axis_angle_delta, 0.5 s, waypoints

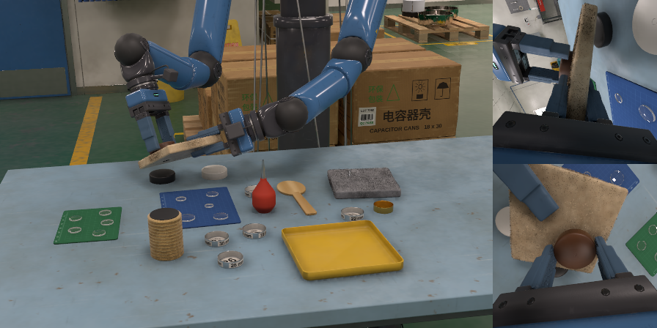R 558 -323 898, 36 30 -88, 90 -38 23, 59. L 562 -248 895, 13 -95 -28, 36 31 -88, 23. Base. Camera 2040 -29 1372, -94 -7 -33, -6 100 -3

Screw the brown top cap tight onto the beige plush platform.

right position: 0.0 0.0 0.0; rotation: 0.35 0.28 -0.89 16.4; gripper: 5.5
left position: -0.1 0.0 0.1; rotation: -0.95 -0.29 0.16 0.3; gripper: 0.0
base: 0.0 0.0 0.0
